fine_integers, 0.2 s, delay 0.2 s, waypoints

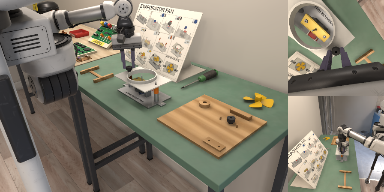R 582 194 94, 0 0 -100, -87 49 0, 24. Base. Camera 96 -648 483, 48 73 -48, 82 -57 -6
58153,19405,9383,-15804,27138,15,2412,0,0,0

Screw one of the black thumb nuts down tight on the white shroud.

58147,19407,9445,-1843,31343,5,3312,10,-49,3
